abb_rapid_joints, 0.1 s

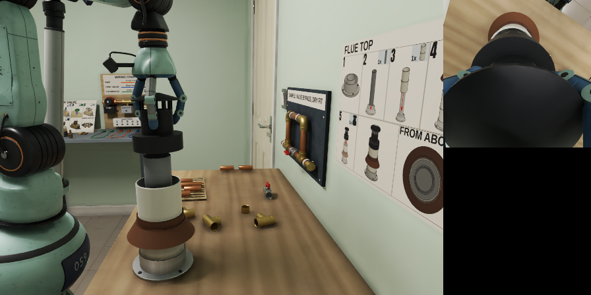R joints 13 -15 111 2 76 -104, 302 -64 345, 0 1 -100, -1 100 1, 63, tips 0 -46 146, 31 20 146, -31 18 146. Torso joints 274. Base. Camera 433 -725 429, 1 98 -22, 100 -2 -1
MoveAbsJ [13.3,-14.8,111.4,2.4,75.9,-104.2], vmax, fine, tool0;
g_MoveTo 63.0;
Set_thumb [0.0,-46.2,146.2];
Set_index [31.0,19.5,145.7];
Set_middle [-30.8,17.9,145.9];
Set_torso [274.1];
Set_base [0.0,0.0,0.0];

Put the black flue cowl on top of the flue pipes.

MoveAbsJ [13.9,-14.9,111.5,1.9,76.0,-104.7], vmax, fine, tool0;
g_MoveTo 47.8;
Set_thumb [0.0,-43.5,146.2];
Set_index [7.4,12.8,137.7];
Set_middle [-6.9,13.7,137.9];
Set_base [-0.1,0.2,0.0];
